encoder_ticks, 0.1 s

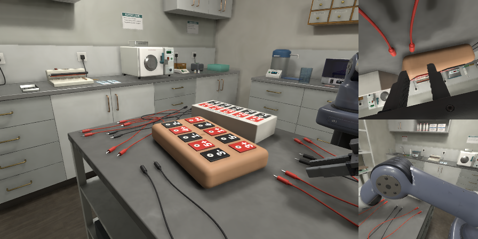R joints -22 78 37 -56 87 -61, 683 58 921, 13 -84 -53, 99 15 1, 30. Torso joints 549. Base. Camera 1168 160 1170, -61 -72 -34, -77 64 2
1794,2932,2474,1415,3040,1352,30,549,0,0,2048

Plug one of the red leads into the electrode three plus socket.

1808,2941,2468,1416,3041,1354,30,549,0,0,2048
